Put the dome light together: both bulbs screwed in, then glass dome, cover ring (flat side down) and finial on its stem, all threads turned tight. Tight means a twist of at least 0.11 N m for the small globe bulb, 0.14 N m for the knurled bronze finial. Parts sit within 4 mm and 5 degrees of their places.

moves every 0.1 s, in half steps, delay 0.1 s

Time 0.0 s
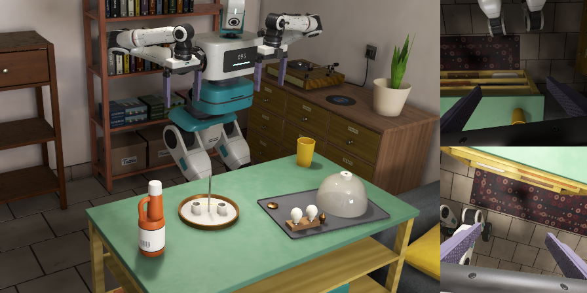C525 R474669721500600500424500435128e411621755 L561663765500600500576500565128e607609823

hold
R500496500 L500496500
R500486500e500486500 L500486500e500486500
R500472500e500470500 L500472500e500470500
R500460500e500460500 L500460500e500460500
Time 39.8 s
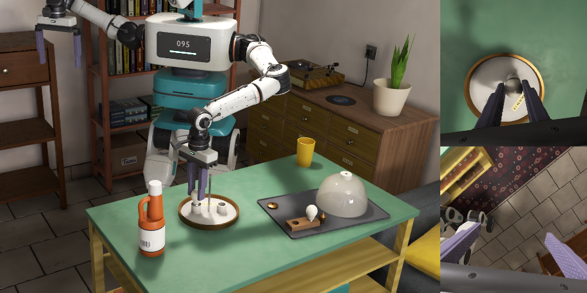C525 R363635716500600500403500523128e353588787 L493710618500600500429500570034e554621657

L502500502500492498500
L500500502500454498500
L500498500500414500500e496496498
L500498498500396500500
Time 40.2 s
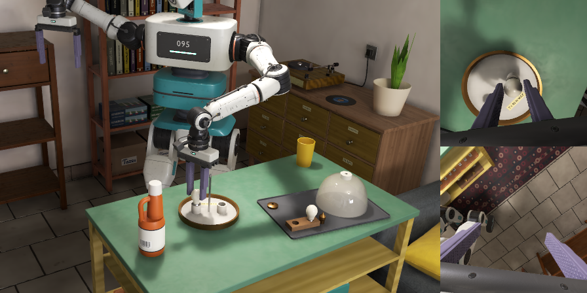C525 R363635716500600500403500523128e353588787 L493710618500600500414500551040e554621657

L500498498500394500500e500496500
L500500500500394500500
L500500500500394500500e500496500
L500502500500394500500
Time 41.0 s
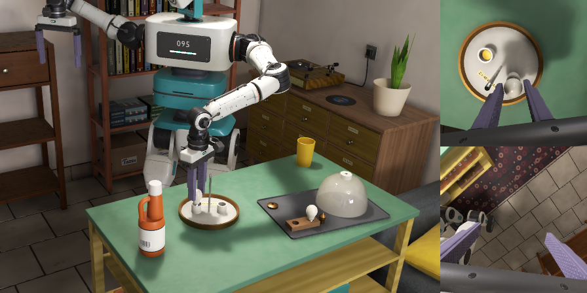C525 R363635716500600500403500523128e353588787 L493710618500600500454500411040e553620657

L500500500500394500500e500496500
L500500500500394500500
L500498500500394500500
L500500500500394500500e500498500
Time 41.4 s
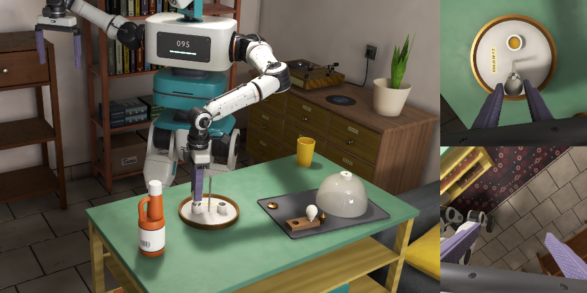C525 R363635716500600500403500523128e353589787 L493710618500600500533500406040e553619657

L500500500500394500500
L500500500500394500500e500496500
L500502500502394500500
L500500500502394500500e498494500
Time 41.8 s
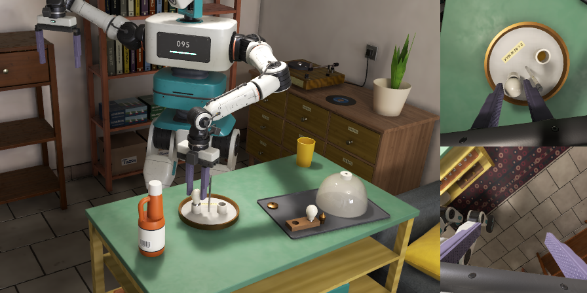C525 R363635716500600500403500523128e353589787 L493710618500600500591500459040e553619657

L500500502500394500500
L500500500500394500500
L500500500500394500500e500496500
L500500500500394500500
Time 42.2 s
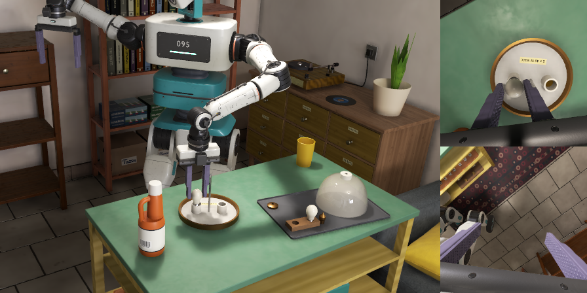C525 R363635716500600500403500523128e353589787 L493710618500600500592500538040e553619657

L500500500500394500500
L500500500500394500500e494494497
L500500500500394500500
L500500500500394500500
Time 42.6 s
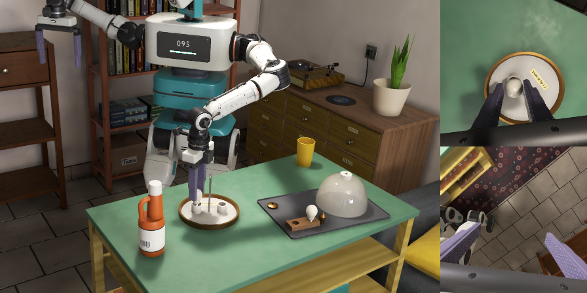C525 R363635716500600500403500523128e353588787 L493710618500600500536500593040e553617657

L500500500500402500500e500496500
L500500500500440500500
L498500500500480500500
L500500500
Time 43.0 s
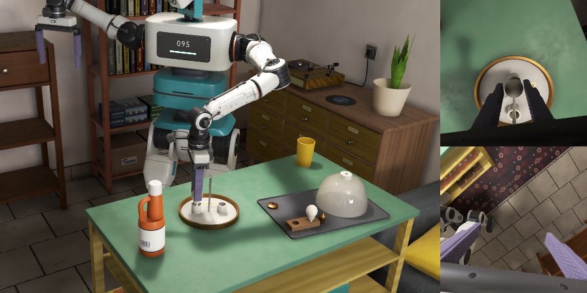C525 R363635716500600500403500523128e353589787 L493710618500600500479500598040e552617657

hold
L500500500500500500489
hold
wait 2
L502502500
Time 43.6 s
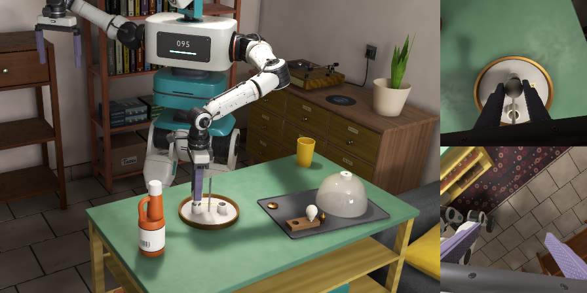C525 R363635716500600500403500523128e353589787 L493710618500600500479500598035e552617657

L502506500
L502512500500500500494
L500518500
L502522500
hold
